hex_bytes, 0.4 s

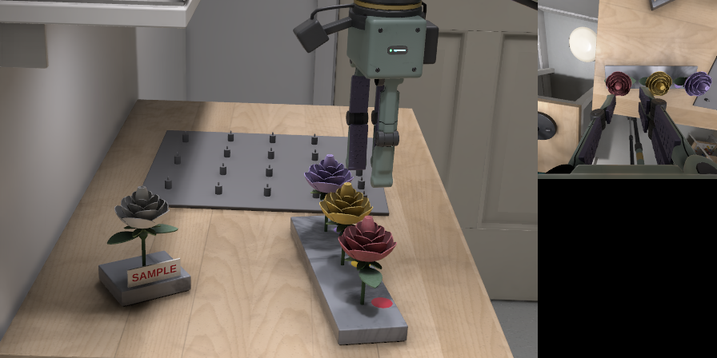R 113 307 825, 0 100 0, -15 0 99, 37. Base. Camera 1327, 1 37 93, 100 -3 0

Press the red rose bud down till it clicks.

726A0A6B08008008006C8800800800
